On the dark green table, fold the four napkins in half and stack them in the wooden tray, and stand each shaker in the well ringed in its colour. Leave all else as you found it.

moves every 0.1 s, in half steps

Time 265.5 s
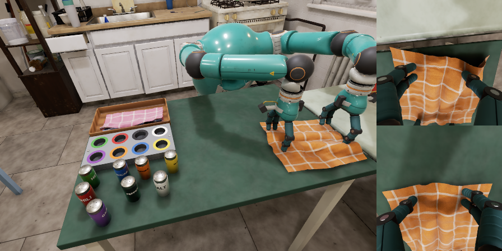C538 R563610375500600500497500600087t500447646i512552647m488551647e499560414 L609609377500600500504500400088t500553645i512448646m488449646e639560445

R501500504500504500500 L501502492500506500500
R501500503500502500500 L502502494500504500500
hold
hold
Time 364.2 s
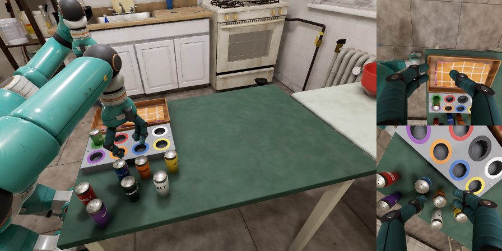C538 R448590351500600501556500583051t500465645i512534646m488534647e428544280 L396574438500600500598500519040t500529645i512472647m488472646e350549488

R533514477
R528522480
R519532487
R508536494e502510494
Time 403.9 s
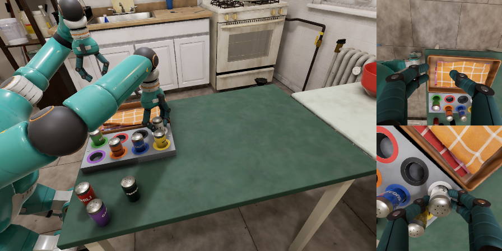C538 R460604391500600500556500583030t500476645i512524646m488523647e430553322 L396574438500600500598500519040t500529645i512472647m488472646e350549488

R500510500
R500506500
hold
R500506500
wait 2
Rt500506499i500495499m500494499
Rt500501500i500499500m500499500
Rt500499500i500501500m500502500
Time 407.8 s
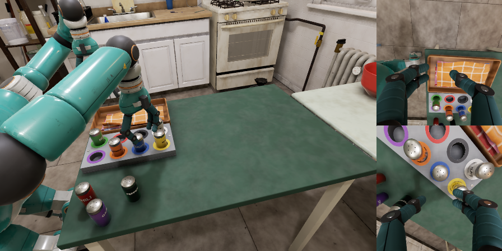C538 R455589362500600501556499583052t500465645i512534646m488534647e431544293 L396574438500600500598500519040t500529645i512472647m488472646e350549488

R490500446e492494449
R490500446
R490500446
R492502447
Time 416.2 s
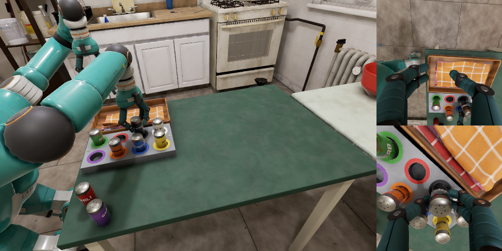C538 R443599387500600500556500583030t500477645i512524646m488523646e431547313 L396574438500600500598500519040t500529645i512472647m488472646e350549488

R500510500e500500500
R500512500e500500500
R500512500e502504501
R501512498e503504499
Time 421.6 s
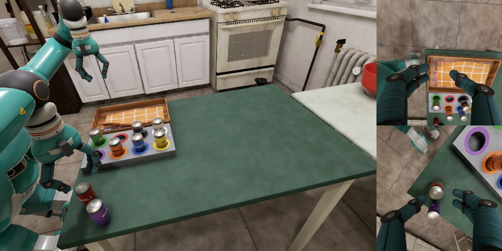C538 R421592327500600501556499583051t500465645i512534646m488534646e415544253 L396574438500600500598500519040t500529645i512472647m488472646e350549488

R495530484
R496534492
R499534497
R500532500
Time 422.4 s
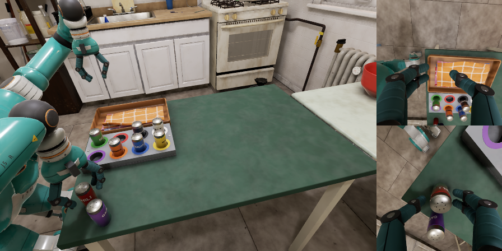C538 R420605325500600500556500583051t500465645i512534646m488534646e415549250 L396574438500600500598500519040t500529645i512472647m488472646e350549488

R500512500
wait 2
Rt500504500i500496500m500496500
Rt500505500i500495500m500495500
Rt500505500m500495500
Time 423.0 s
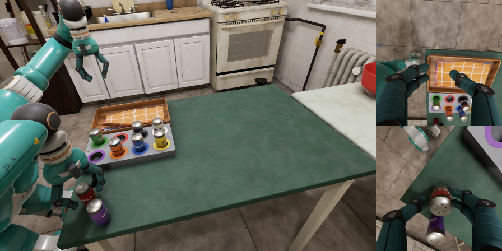C538 R420606325500600500556500583045t500469645i512531646m488530647e415550250 L396574438500600500598500519040t500529645i512472647m488472646e350549488

Rt500505500i500495500m500495500
Rt500505500i500495500m500495500
Rt500505500i500495500m500495500
Rt500505500i500495500m500495500
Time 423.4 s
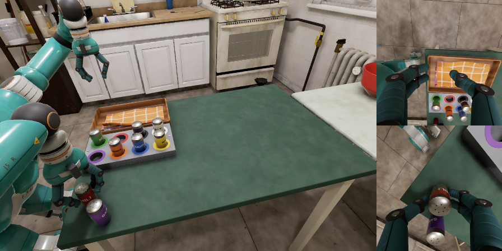C538 R420606325500600500556500583034t500474645i512526647m488525647e415550250 L396574438500600500598500519040t500529645i512472647m488472646e350549488

Rt500505500i500495500m500495500
Rt500499500i500501500m500495500
Rt500503499i500498499m500499499
Rt500508497i500494498m500496498
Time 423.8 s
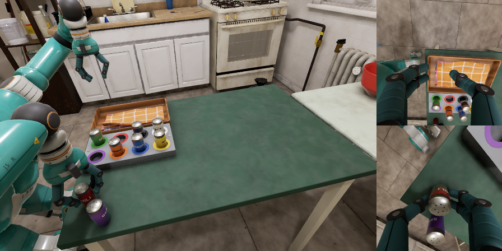C538 R420606325500600500556500583033t500474646i512526647m488522647e415550250 L396574438500600500598500519040t500529645i512472647m488472646e350549488

Rt500511497i500492498m500495498
Rm500494498
hold
Ri500492498
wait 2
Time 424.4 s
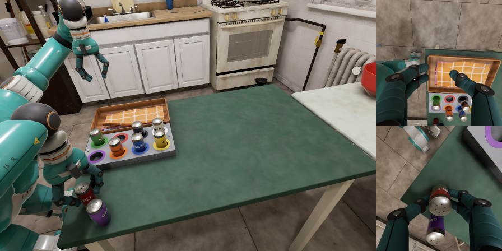C538 R420606325500600500556500583030t500476645i512525646m488522646e415550250 L396574438500600500598500519040t500529645i512472647m488472646e350549488

R500490500
R500480500
R500474500
R500470500
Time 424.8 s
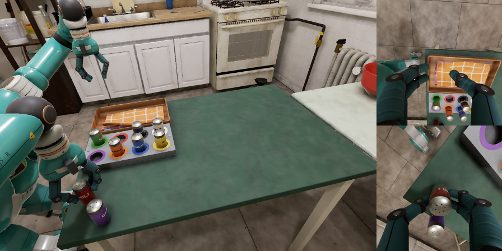C538 R420603325500600500556500583030t500476645i512525646m488522646e414549250 L396574438500600500598500519040t500529645i512472647m488472646e350549488

R500466500t500510497i500491498m500493498
R499464502t500511496i500490497m500492498e494482504
R500462500t500513496i500489497m500491498
R500458500
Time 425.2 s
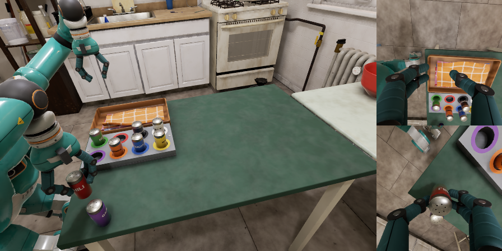C538 R420593325500600500556500583030t500477645i512525646m488522646e413546251 L396574438500600500598500519040t500529645i512472647m488472646e350549488

R502452507
R502450513
R502456520
R502468526
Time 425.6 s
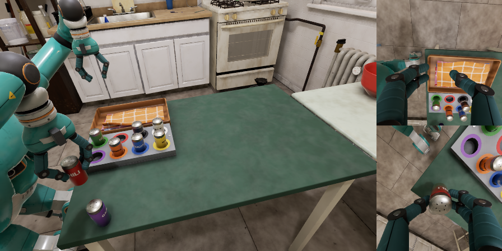C538 R421583328500600500556500583029t500477645i512525646m488521646e414542254 L396574438500600500598500519040t500529645i512472647m488472646e350549488

R503482535
R505492544
R506494552i500487497m500496499e521482551
R505496561e521480557
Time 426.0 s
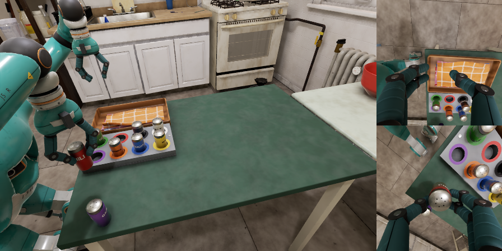C538 R422582337500600500556500583026t500478645i512526647m488517645e419539264 L396574438500600500598500519040t500529645i512472647m488472646e350549488

R503496566e522484562
R505498567i500485496m500499500e520488566
R507498568
R505498567
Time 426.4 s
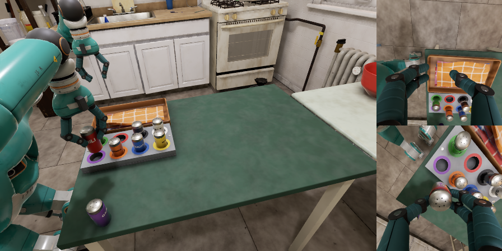C538 R423581354500600500556500583027t500478645i512526647m488518646e423536278 L396574438500600500598500519040t500529645i512472647m488472646e350549488

R504500565
R506502565
R506502565
R505502563e501492561
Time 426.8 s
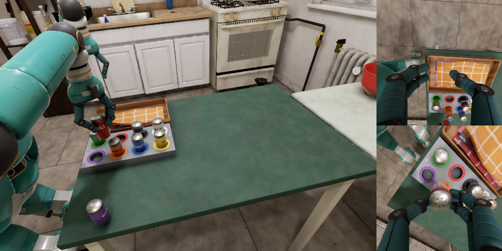C538 R424581367500600500556500583027t500478645i512526647m488518646e426535293 L396574438500600500598500519040t500529645i512472647m488472646e350549488

R505504556
R504504552
R503506543
R503508535
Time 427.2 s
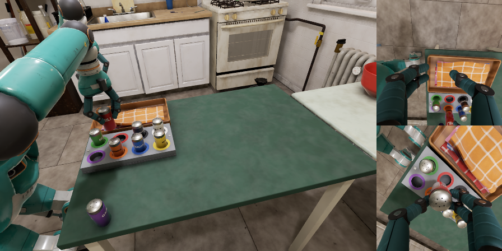C538 R425583379500600500556500583027t500478645i512526647m488518646e426535304 L396574438500600500598500519040t500529645i512472647m488472646e350549488

R504520527
R501532522
R499538515
R499538508
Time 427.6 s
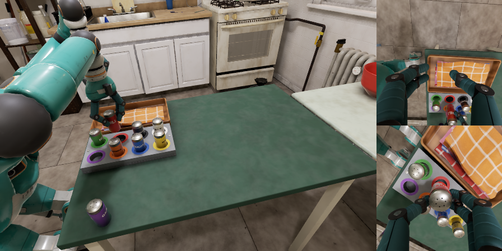C538 R425590383500600500556500583027t500478645i512526647m488518646e427538308 L396574438500600500598500519040t500529645i512472647m488472646e350549488

R501534503e504508499
R500530500
R500524500
R500522500
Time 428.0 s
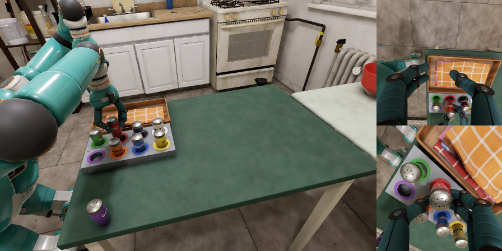C538 R425595383500600500556500583027t500478645i512526647m488518646e428540308 L396574438500600500598500519040t500529645i512472647m488472646e350549488

R500512500
R498504499
hold
hold
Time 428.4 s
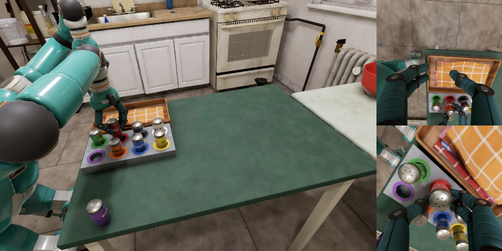C538 R425597383500600500556500583027t500478645i512526647m488518646e429541308 L396574438500600500598500519040t500529645i512472647m488472646e350549488

R503500499502500501500
R505500497503500503500
R506500496505500504500
R506498494507500504500
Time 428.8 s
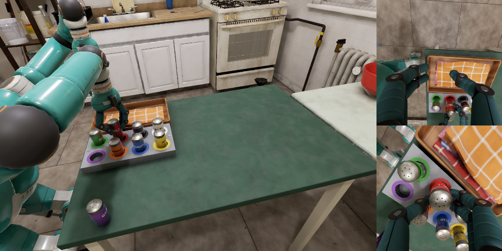C538 R426597383498600503556498583027t500478645i512526647m488518646e430542307 L396574438500600500598500519040t500529645i512472647m488472646e350549488

R506498496507500504500
R503500497505500504500i500484495m500499500
hold
R501502498
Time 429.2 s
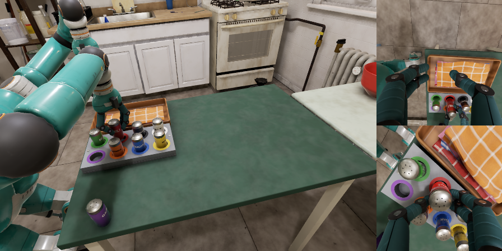C538 R427597382496600506556497583027t500478645i512526647m488518646e430543304 L396574438500600500598500519040t500529645i512472647m488472646e350549488

hold
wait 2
R499500502
R499502502
R499504502
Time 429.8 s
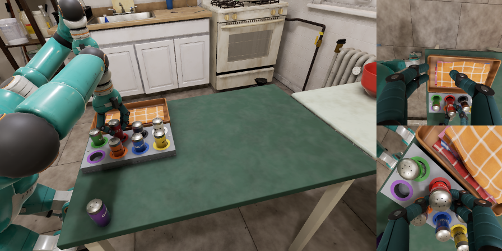C538 R427598382496600506556497583027t500478645i512526647m488518646e430544304 L396574438500600500598500519040t500529645i512472647m488472646e350549488

R500506500
R500508500
R500508500
R500510500
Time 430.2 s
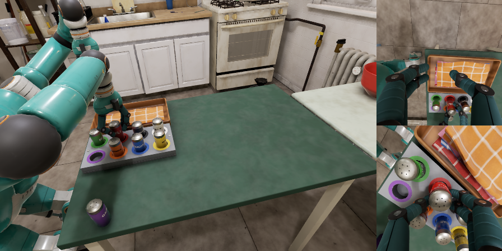C538 R427600382496600506556497583027t500478645i512526647m488518646e431545304 L396574438500600500598500519040t500529645i512472647m488472646e350549488

R500510500
R500512500
R500512500
R500510500
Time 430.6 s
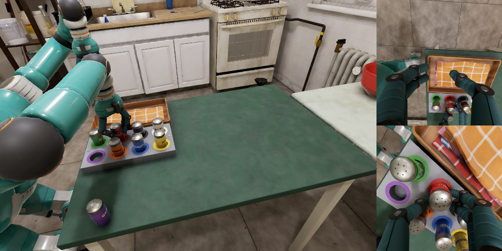C538 R427602382496600506556497583027t500478645i512526647m488518646e431546304 L396574438500600500598500519040t500529645i512472647m488472646e350549488

R500510500
R500508500
R500506500
hold
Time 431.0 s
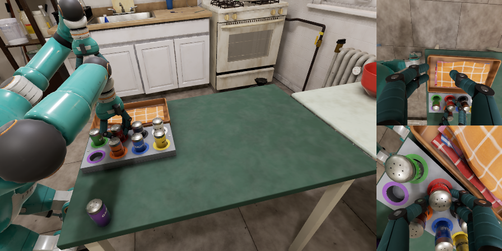C538 R427604382496600506556497583027t500478645i512527647m488518646e432547304 L396574438500600500598500519040t500529645i512472647m488472646e350549488

hold
Rt500505499i500492498m500499500
Rt500499500i500499500m500499500
Rt500498500i500501500m500502500
Rt500497500i500503500m500503500
Rt500497500i500504500m500505500
Rt500494500i500506500m500510500
Rt500494500i500503500m500509501
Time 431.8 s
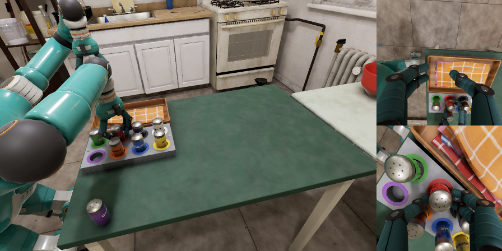C538 R427604382496600506556497583039t500472645i512532647m488525646e432547304 L396574438500600500598500519040t500529645i512472647m488472646e350549488

Ri500499500m500507501
hold
Rt500499500m500502500
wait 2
R499492502498500499500
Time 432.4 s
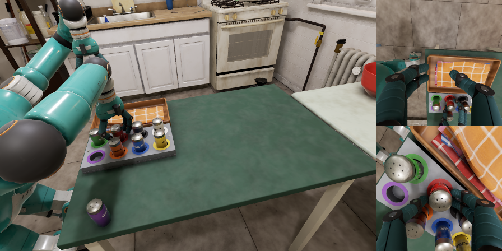C538 R427604382496600506556497583044t500469645i512530647m488530647e432547304 L396574438500600500598500519040t500529645i512472647m488472646e350549488

R497484503496500499500
R496478505495500496500
R497476503495500496500
R497472503495500496500e487472515
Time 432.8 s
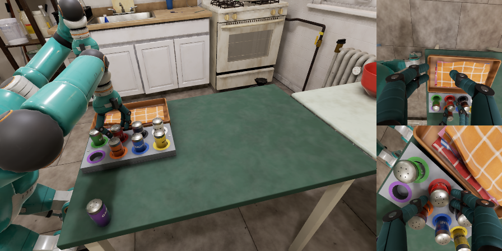C538 R426599383498600503556499583044t500469645i512530647m488530647e430544306 L396574438500600500598500519040t500529645i512472647m488472646e350549488

R497470501493500496500e487474513
R499466497e490480505
R501468492t500496500i500504500m500504500
R502472480t500495500i500505500m500505500
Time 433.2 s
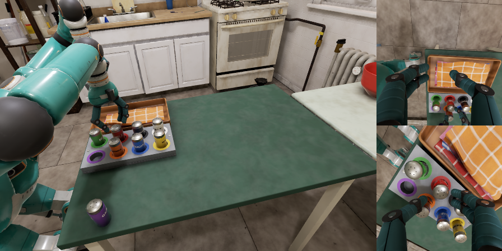C538 R426593382500600500556500583046t500468645i512531647m488531647e428539308 L396574438500600500598500519040t500529645i512472647m488472646e350549488

R504478468
R504486461
R506492458
R504496455
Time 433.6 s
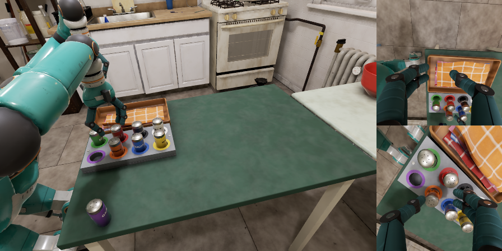C538 R427589374500600500556500583053t500464645i512535647m488535647e428538300 L396574438500600500598500519040t500529645i512472647m488472646e350549488

R505498453
R506498451
R505498447e494498449
R505498447
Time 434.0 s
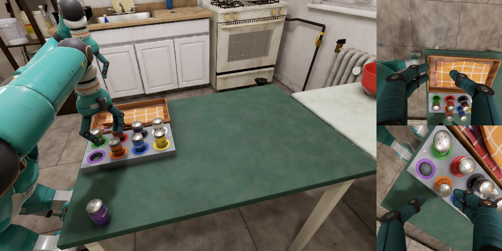C538 R428588362500600500556500583054t500464645i512535647m488535647e427539289 L396574438500600500598500519040t500529645i512472647m488472646e350549488

R505498447
R506500445
R506500445
R506500445
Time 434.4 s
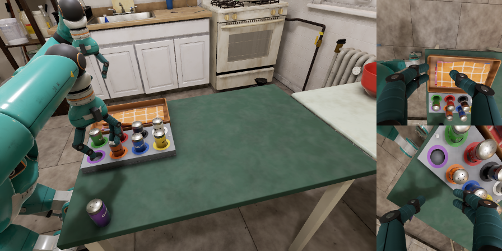C538 R429588351500600500556500583054t500464645i512535647m488535647e425540277 L396574438500600500598500519040t500529645i512472647m488472646e350549488

R506500445
R506500445e479502449
R506500445
R506500445
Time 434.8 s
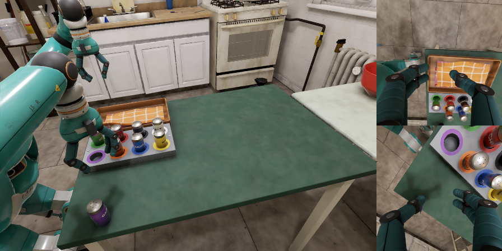C538 R430588337500600500556500583054t500464645i512535647m488535647e421542265 L396574438500600500598500519040t500529645i512472647m488472646e350549488

R506502445
R507502447
R506502449
R506502451
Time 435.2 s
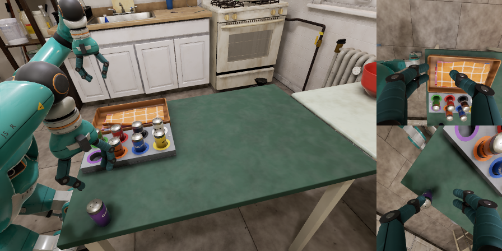C538 R432589326500600500556500583054t500464645i512535647m488535647e416545255 L396574438500600500598500519040t500529645i512472647m488472646e350549488

R503504453
R504508455
R506512458
R503518465
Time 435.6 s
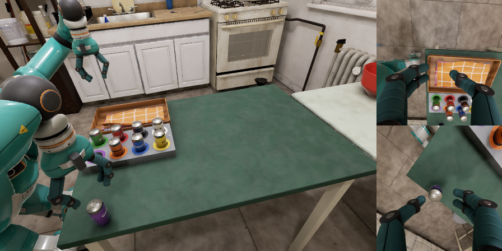C538 R433591316500600500556500583054t500464645i512535647m488535647e411548247 L396574438500600500598500519040t500529645i512472647m488472646e350549488

R502526473
R502532486
R500536494
R499534497
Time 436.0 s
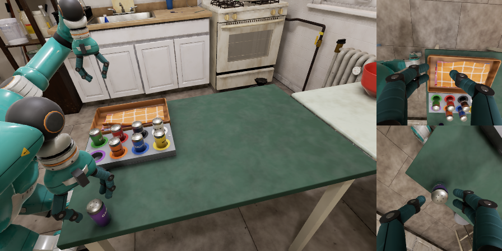C538 R433597313500600500556500583054t500464645i512535647m488535647e409551243 L396574438500600500598500519040t500529645i512472647m488472646e350549488

R500530500e497500497
R499528502
R499526502
R500524500
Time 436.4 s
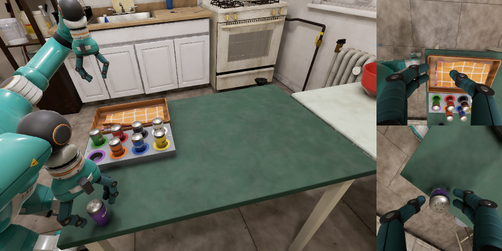C538 R433604313500600500556500583054t500464645i512535647m488535647e408551243 L396574438500600500598500519040t500529645i512472647m488472646e350549488

R501518498
R500510500
hold
R500500500
Rt500504500i500495500m500496500
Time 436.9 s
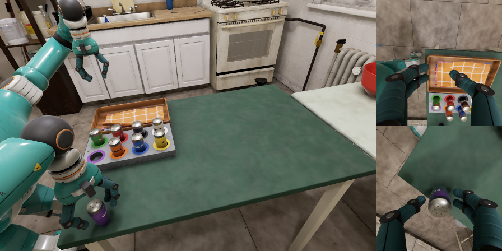C538 R433606313500600500556500583053t500464645i512535647m488535647e409552242 L396574438500600500598500519040t500529645i512472647m488472646e350549488

Rt500505500m500495500
Ri500494500m500495500
Rt500505500i500494500m500495500
Rt500505500i500494500m500495500
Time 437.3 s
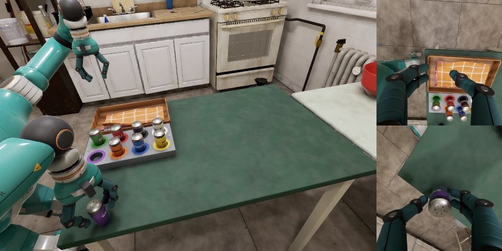C538 R433606313500600500556500583041t500470645i512528647m488529647e408552242 L396574438500600500598500519040t500529645i512472647m488472646e350549488

Rt500505500i500494500m500495500
Rt500505500i500494500m500495500
Rt500505500i500494500m500495500
Rt500499500i500499499m500495500
Rt500501500i500498499m500499500
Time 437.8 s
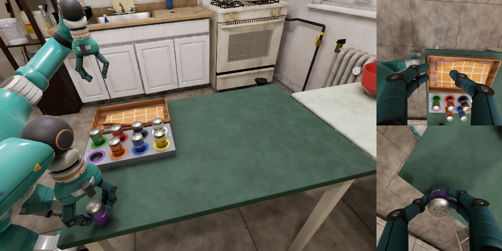C538 R433606313500600500556500583033t500473646i512523647m488523647e408552242 L396574438500600500598500519040t500529645i512472647m488472646e350549488

Rt500506498i500494498m500497499
Rt500512497i500491498m500494498
Rt500515495i500489497m500491497
Rt500514496m500491497
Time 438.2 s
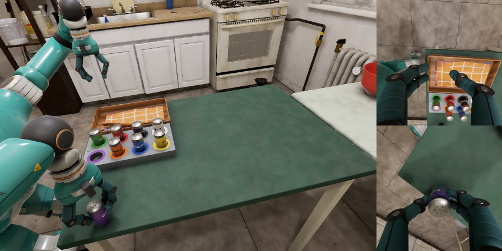C538 R433606313500600500556500583030t500475645i512522647m488523646e408552242 L396574438500600500598500519040t500529645i512472647m488472646e350549488

Ri500488497
hold
hold
R500490500
R500480500
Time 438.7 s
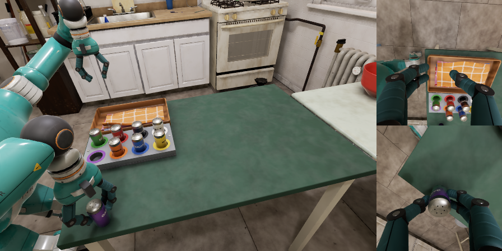C538 R433606313500600500556500583030t500475645i512522647m488522646e408552242 L396574438500600500598500519040t500529645i512472647m488472646e350549488

R500474500
R500472500
R499468502
R499464504
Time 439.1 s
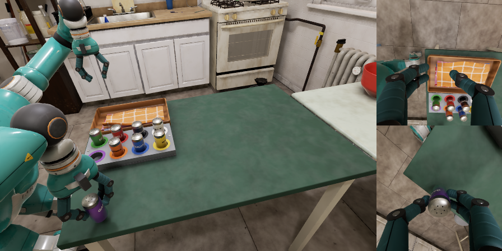C538 R433599313500600500556500583030t500475645i512522647m488522646e408550243 L396574438500600500598500519040t500529645i512472647m488472646e350549488

R497462509
R492462516
R489472526
R487486532
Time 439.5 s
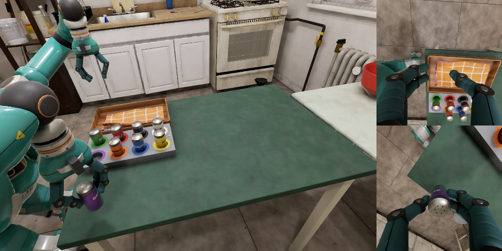C538 R432592316500600500556500583030t500475645i512522647m488522646e410548246 L396574438500600500598500519040t500529645i512472647m488472646e350549488

R485492539
R481492544e519482532
R477494549e521480539
R476496553e524482544
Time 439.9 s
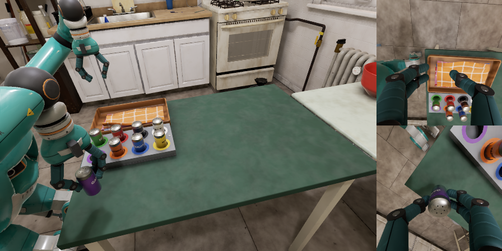C538 R428590325500600500556500583030t500475645i512522647m488522646e415544253 L396574438500600500598500519040t500529645i512472647m488472646e350549488

R475498557
R475498557
R476500553
R479500552
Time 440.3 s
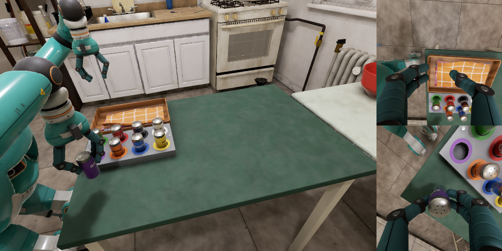C538 R422590339500600500556500583030t500475645i512522647m488522646e421541264 L396574438500600500598500519040t500529645i512472647m488472646e350549488

R479500552
R477502551e513484549
R478502547e510484547
R481502546e510488547
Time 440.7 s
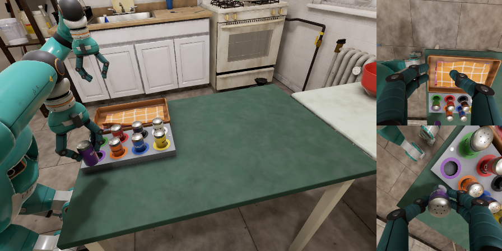C538 R417590350500600500556500583030t500475645i512522647m488522646e424538276 L396574438500600500598500519040t500529645i512472647m488472646e350549488

R482504542
R484506537
R487506532
R489510528
